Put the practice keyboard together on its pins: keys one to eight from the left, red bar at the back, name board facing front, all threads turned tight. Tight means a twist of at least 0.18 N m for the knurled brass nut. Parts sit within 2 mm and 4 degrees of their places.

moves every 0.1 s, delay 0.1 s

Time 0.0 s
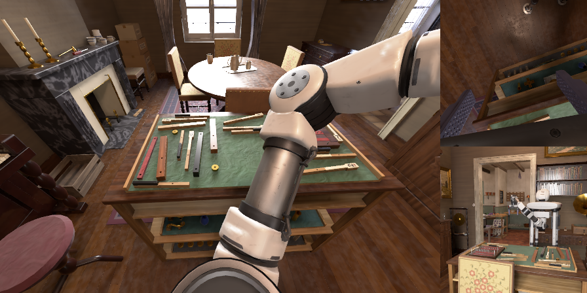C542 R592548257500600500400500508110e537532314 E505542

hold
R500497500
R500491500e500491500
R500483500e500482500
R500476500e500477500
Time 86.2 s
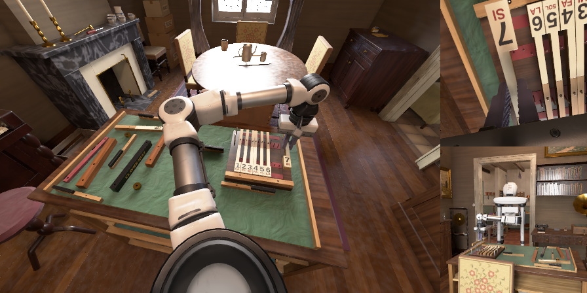C548 R562613351501600500402501518012e475566332 E499547

R489528503
R496522501
R499513500
hold
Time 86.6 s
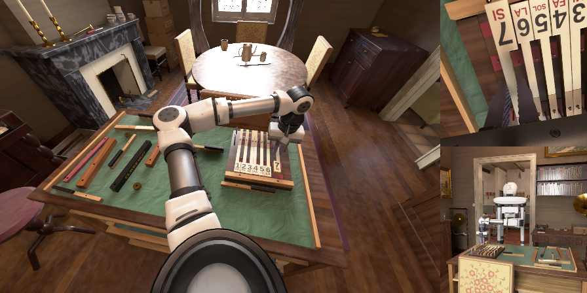C548 R558623352500600499401500517012e470571331 E499547

hold
hold
R500501500
R500502500501500499500
R500505500
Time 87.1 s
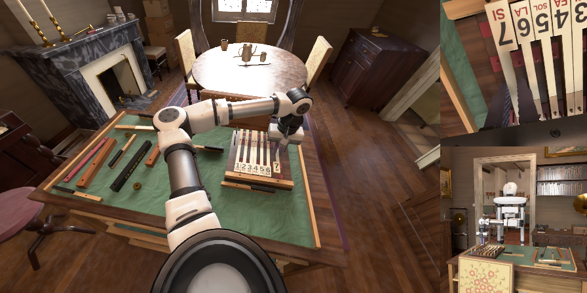C548 R558623352500600500401500517012e470572331 E499547

R500506500
R500508500
R500510500
R500512500
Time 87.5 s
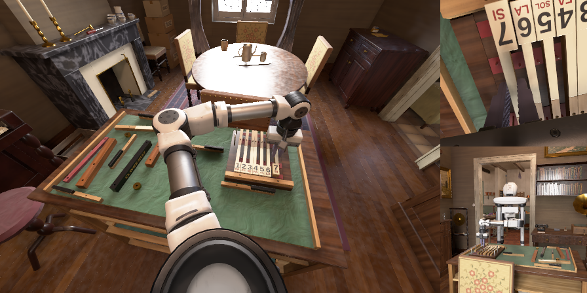C548 R558627352501600500401501517012e469573331 E499547

R500512500
R500510499
R500507499
R500503500
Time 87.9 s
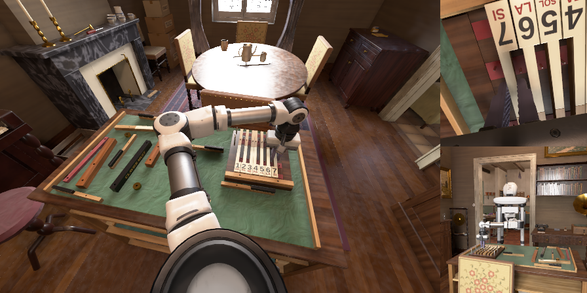C548 R558631352501600500401501517012e469576331 E499547

hold
hold
R500501500500500500510
R500501500500500500505
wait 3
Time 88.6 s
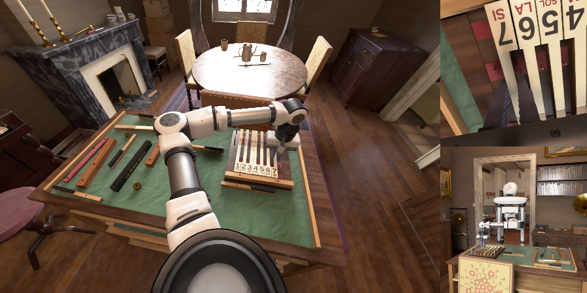C548 R558632352501600500401501517020e469576331 E499547

hold
hold
hold
R500494501
R500486501500499500514
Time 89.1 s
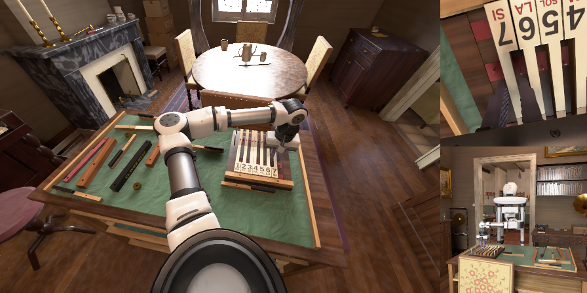C548 R558632352501600500401501517017e469576331 E499547

R496472503500498500500
R490463505500495500500
R480465512500489500500
R469474518500483501500
